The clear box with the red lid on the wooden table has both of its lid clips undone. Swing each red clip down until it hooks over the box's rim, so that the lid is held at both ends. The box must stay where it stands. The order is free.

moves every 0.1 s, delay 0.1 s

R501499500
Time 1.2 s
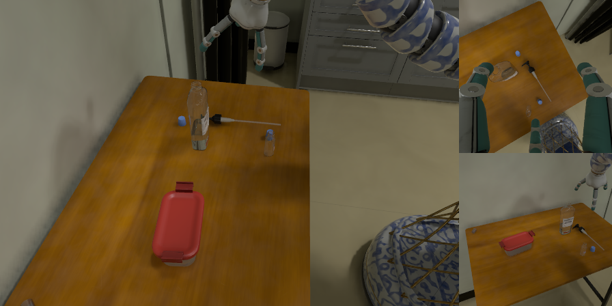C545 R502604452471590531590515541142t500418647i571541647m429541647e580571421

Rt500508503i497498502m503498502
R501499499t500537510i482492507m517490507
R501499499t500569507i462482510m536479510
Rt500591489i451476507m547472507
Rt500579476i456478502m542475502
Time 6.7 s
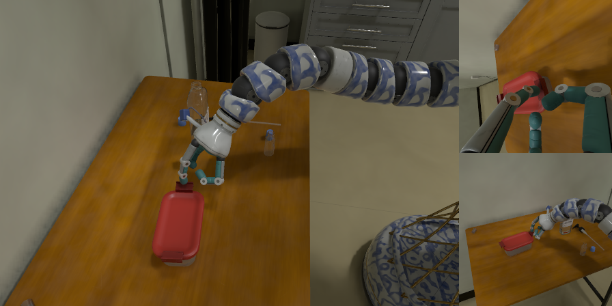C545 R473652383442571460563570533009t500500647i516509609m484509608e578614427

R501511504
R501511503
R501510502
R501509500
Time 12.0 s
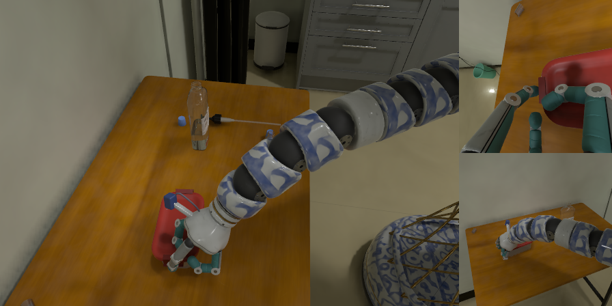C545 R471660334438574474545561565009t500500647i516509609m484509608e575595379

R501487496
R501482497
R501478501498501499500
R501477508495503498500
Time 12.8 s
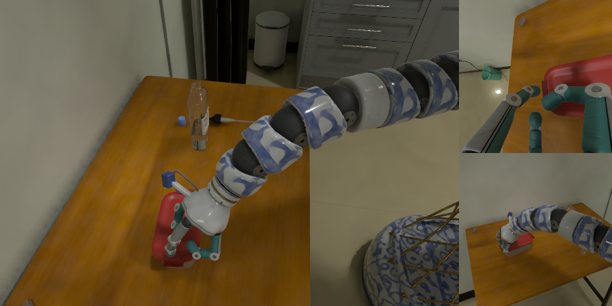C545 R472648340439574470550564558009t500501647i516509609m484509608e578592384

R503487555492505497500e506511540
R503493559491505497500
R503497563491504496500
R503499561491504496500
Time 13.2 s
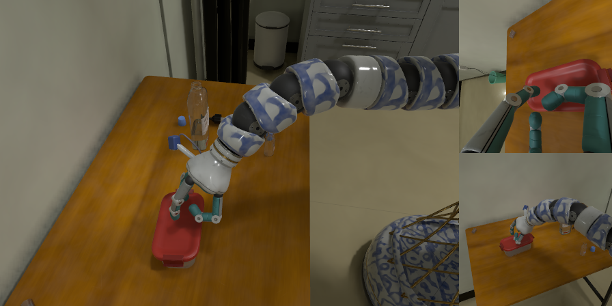C545 R472644357440573467555568549009t500501647i516509609m484509608e580595395

R503504555491505496500e502503539
R503507546492505496500e501503532
R502508532493504497500e500505524
R501506521495503498500
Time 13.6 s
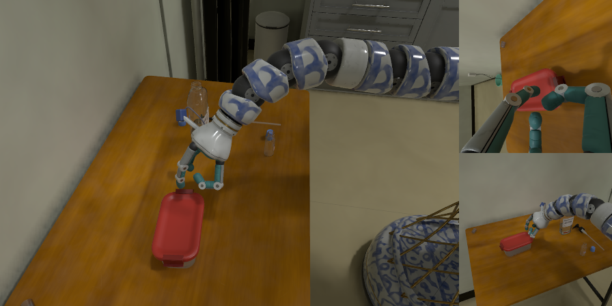C545 R473645376441571462560570538009t500501647i516509609m484509608e581596409

R501504509497501499500
R501501504
hold
hold
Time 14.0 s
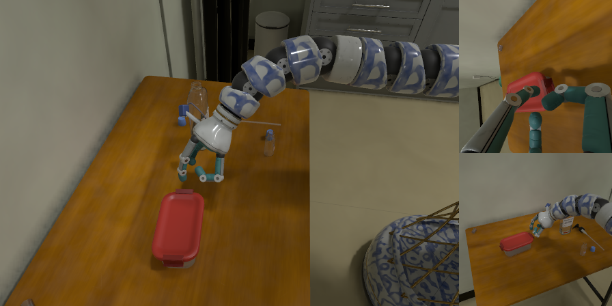C545 R473647382441570460562571533009t500501647i516509609m484509608e581597413

hold
R501504499
R502508498
R502511498
R501512500
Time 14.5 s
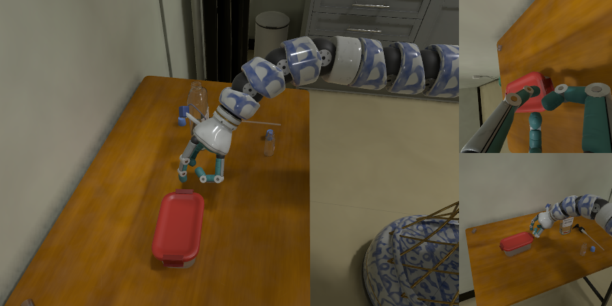C545 R473649381442571460563571533009t500501647i516509609m484509608e582598413

R501511502
R501511504
R501510504e499509504
R501510504e499509504
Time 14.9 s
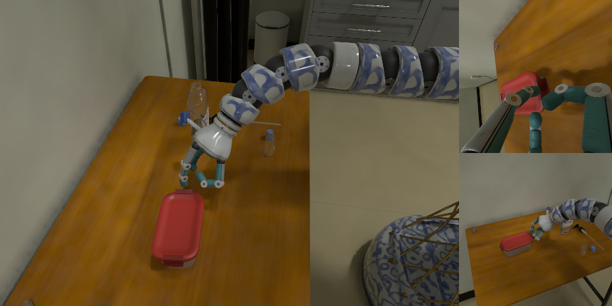C545 R474653382442571460563571533009t500501647i516509609m484509608e582600414

R501511503e497509502
R501511501e499506501
R501510499e499506500
R501508498t500499500e499506500
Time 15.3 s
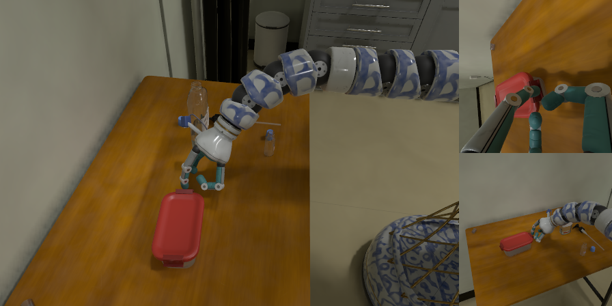C545 R473657383441570460563571533009t500501647i516509609m484509608e581602415

R501505498
R501503499
R501499502
R501494504
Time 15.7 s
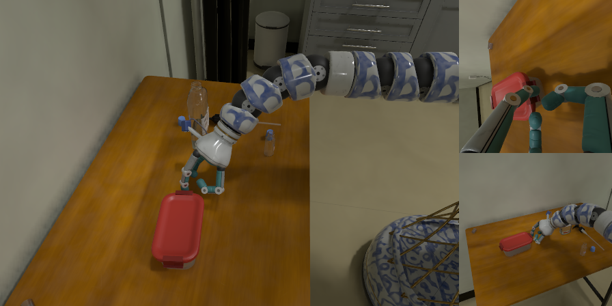C545 R473659383442570460563571533009t500500647i516509609m484509608e581604415

R501488504
R501482503e500494504
R502474501e501496507
R502466499e499497509
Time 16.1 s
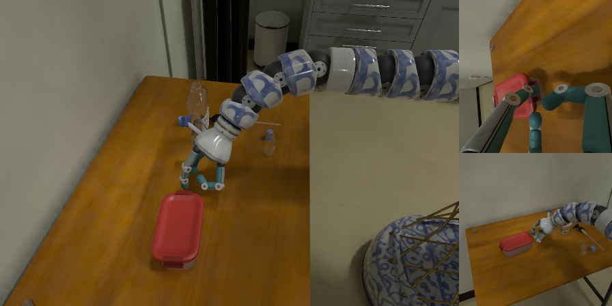C545 R474656384442570460563571533009t500500647i516509609m484509608e582602415

R504457495e500495510
R506450489e499492509
R508451486e496493508
R509458485e494497510
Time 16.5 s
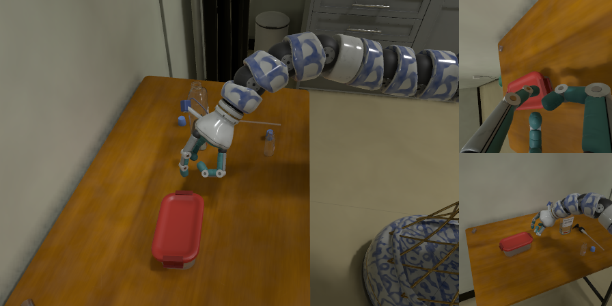C545 R475642383441571460563571533009t500500647i516509609m484509608e582600418

R508470486e495501509
R506482490e496502507
R503490494e496501503
hold
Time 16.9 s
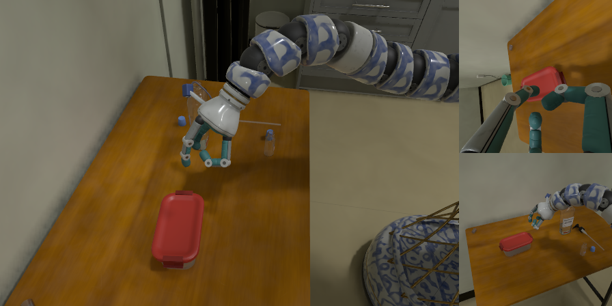C545 R477630378441571460563570533009t500500647i516509609m484509608e580600421

hold
hold
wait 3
R502499499
hold
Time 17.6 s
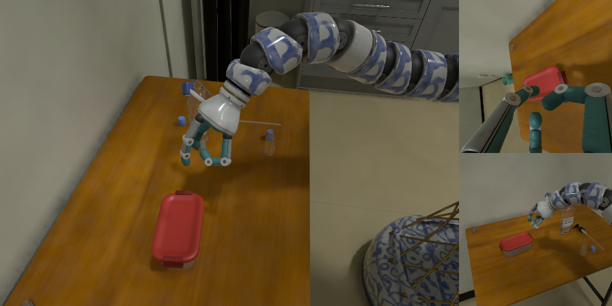C545 R477630377442571460563571533009t500500647i516509609m484509608e580600421

R501499499
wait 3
Rt500496501i501501503m499501504
Rt500479506i508505520m491505521
Rt500448508i529517537m471517537
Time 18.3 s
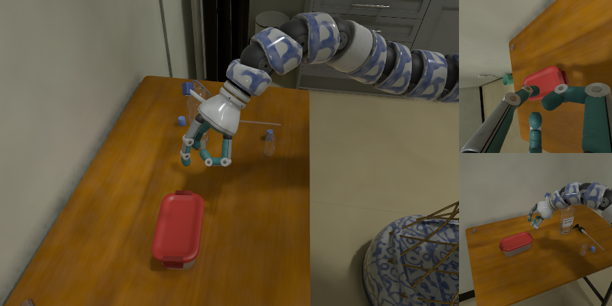C545 R477630377442571460563571533012t500497647i517510611m483510611e580600421

Rt500430500i543525534m457525534
Ri546526518m454526518
Ri530517503m470517503
Rt500486495
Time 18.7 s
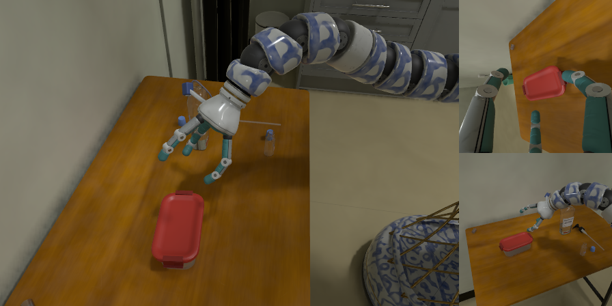C545 R477630377442571460563571533129t500428650i563536649m437537649e580600421

Rt500492497
hold
hold
hold
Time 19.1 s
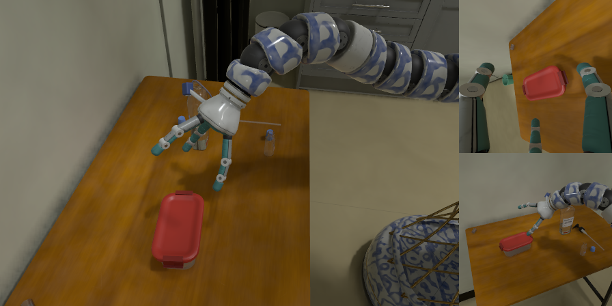C545 R477630377442571460563571533142t500418647i570541647m430541647e580600421

hold
hold
hold
hold
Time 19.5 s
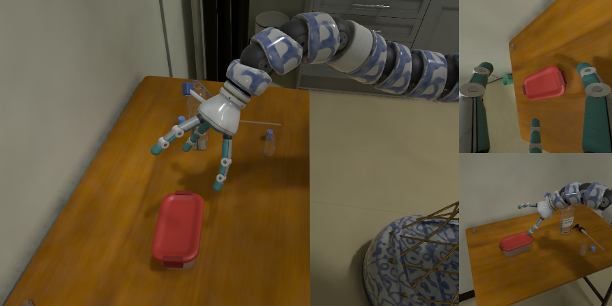C545 R477630377442571460563571533142t500418647i570541647m430541647e580600421

hold
hold
hold
hold
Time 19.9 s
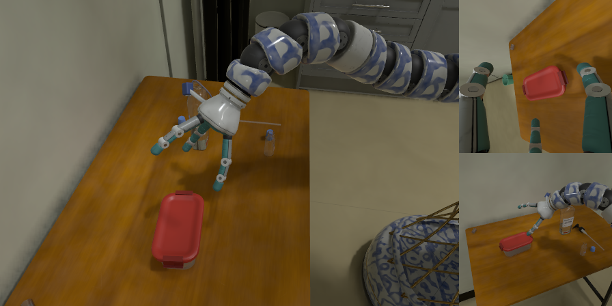C545 R477630377442571460563571533142t500418647i570541647m430541647e580600421

done
